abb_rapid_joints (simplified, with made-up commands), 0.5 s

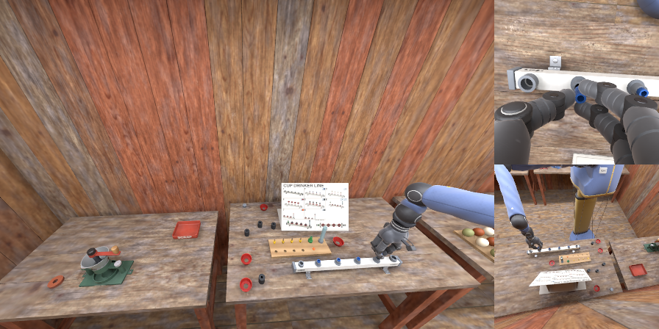R joints 98 94 -118 102 -70 -5 17, 461 -774 116, -1 0 -100, 18 98 0, 0, tips 0 -13 177, 15 12 178, -15 8 179. Torso joints 892. Base. Camera 141 -32 883, 85 -20 -49, -23 -97 -1
MoveAbsJ [97.7,94.3,-118.3,101.9,-70.2,-5.1,17.1], v10, fine, tool0;
g_MoveTo 0.0;
Set_thumb [0.0,-12.7,176.7];
Set_index [15.2,11.8,178.0];
Set_middle [-15.2,7.7,178.7];
Set_torso [891.7];
Set_base [0.0,0.0,0.0];

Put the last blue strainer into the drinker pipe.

MoveAbsJ [96.5,94.8,-119.2,101.4,-66.2,-4.3,15.7], v40, fine, tool0;
g_MoveTo 0.3;
Set_thumb [0.0,-11.4,176.5];
Set_index [15.2,10.3,177.9];
Set_middle [-15.2,6.7,178.1];
